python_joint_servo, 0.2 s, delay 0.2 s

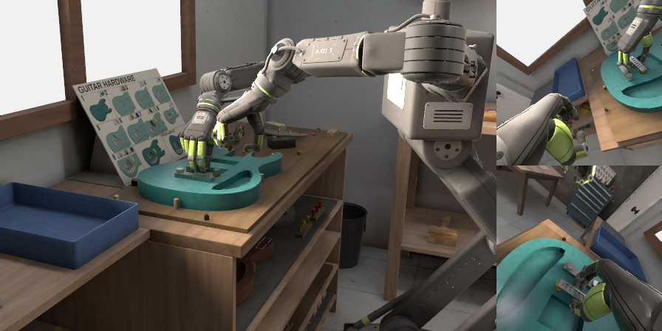R joints 78 21 -84 69 94 -53 -25, 575 -5 78, -1 1 -100, 38 92 0, 24, tips 15 27 124, 24 66 125, 6 66 125, -10 41 60, -22 40 53. L joints 120 64 -119 118 72 -56 51, 482 257 185, -1 0 -100, -99 16 1, 11, tips 17 -28 106, 17 -65 108, 7 -44 74, -10 -40 66, -21 -39 59. Torso joints 374. Base. Camera 457 1360 496, 0 -96 -29, -100 -1 1
right.servo_j([1.366, 0.364, -1.475, 1.206, 1.649, -0.920, -0.435])
right.gripper.move(0.024)
right.move_thumb(0.015, 0.027, 0.124)
right.move_index(0.024, 0.066, 0.125)
right.move_middle(0.006, 0.066, 0.125)
right.move_ring(-0.010, 0.041, 0.060)
right.move_little(-0.022, 0.040, 0.053)
left.servo_j([2.088, 1.122, -2.085, 2.065, 1.252, -0.980, 0.895])
left.gripper.move(0.011)
left.move_thumb(0.017, -0.028, 0.106)
left.move_index(0.017, -0.065, 0.108)
left.move_middle(0.007, -0.044, 0.074)
left.move_ring(-0.010, -0.040, 0.066)
left.move_little(-0.021, -0.039, 0.059)
torso.move(0.374)
base.move(0.000, 0.000, 0.000)

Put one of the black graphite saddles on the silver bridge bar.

right.servo_j([1.417, 0.374, -1.447, 1.231, 1.660, -0.977, -0.403])
right.gripper.move(0.025)
right.move_thumb(0.015, 0.028, 0.124)
right.move_ring(-0.010, 0.041, 0.063)
right.move_little(-0.021, 0.040, 0.058)
left.move_little(-0.022, -0.039, 0.059)
